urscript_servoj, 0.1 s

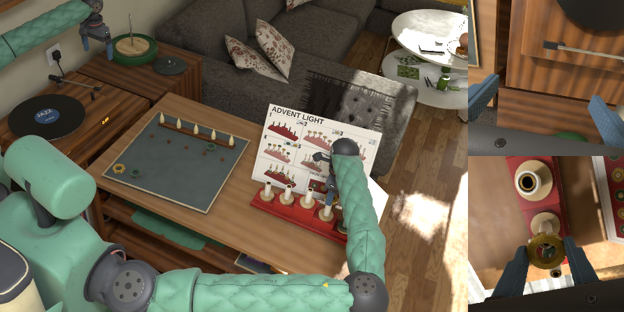R joints 114 68 -112 99 -81 89 -63, 754 -524 159, 0 0 -100, 100 4 0, 43. L joints 110 57 -97 76 98 -102 20, 860 544 290, 0 0 -100, 0 100 0, 110. Torso joints 495. Camera -398 -708 1361, 66 32 -69, 49 -87 6
servoj([1.9978, 1.1904, -1.9477, 1.7210, -1.4213, 1.5598, -1.1054]) # right
rq_move(155) # right
servoj([1.9261, 0.9900, -1.6939, 1.3313, 1.7168, -1.7805, 0.3448]) # left
rq_move(0) # left
set_torso([0.495])

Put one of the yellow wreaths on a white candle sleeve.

servoj([1.9857, 1.1900, -1.9481, 1.7245, -1.4262, 1.5468, -1.1010]) # right
rq_move(177) # right
